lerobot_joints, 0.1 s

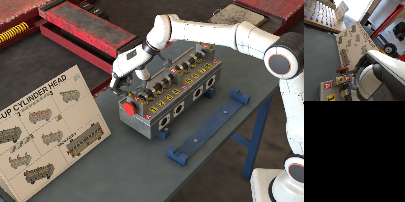R joints 36 18 89 18 60 -80, 632 -277 185, 0 0 -100, 98 20 0, 8, tips 25 44 154, 26 83 157, 9 63 99, -14 59 88, -31 58 79. Torso joints 416. Base. Camera 478 805 1178, 5 -73 -68, -100 -7 0
{"j1.pos": 36.1, "j2.pos": 18.1, "j3.pos": 89.1, "j4.pos": 18.4, "j5.pos": 60.1, "j6.pos": -80.4, "grip.pos": 6, "thumb_x.pos": 25.2, "thumb_y.pos": 44.1, "thumb_z.pos": 154.1, "index_x.pos": 26.1, "index_y.pos": 83.0, "index_z.pos": 157.2, "middle_x.pos": 9.5, "middle_y.pos": 63.2, "middle_z.pos": 98.6, "ring_x.pos": -13.8, "ring_y.pos": 59.4, "ring_z.pos": 88.3, "little_x.pos": -30.8, "little_y.pos": 58.0, "little_z.pos": 79.3, "t1.pos": 415.8, "forward.pos": 0.0, "left.pos": 0.0, "turn_left.pos": 0.0}

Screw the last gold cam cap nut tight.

{"j1.pos": 36.1, "j2.pos": 18.1, "j3.pos": 89.0, "j4.pos": 18.4, "j5.pos": 60.1, "j6.pos": -80.4, "grip.pos": 3, "thumb_x.pos": 13.2, "thumb_y.pos": 47.1, "thumb_z.pos": 154.1, "index_x.pos": 36.1, "index_y.pos": 80.0, "index_z.pos": 157.2, "middle_x.pos": 9.4, "middle_y.pos": 63.1, "middle_z.pos": 98.6, "ring_x.pos": -13.8, "ring_y.pos": 59.4, "ring_z.pos": 88.5, "little_x.pos": -30.5, "little_y.pos": 58.0, "little_z.pos": 79.3, "t1.pos": 415.8, "forward.pos": 0.1, "left.pos": -0.1, "turn_left.pos": 0.0}
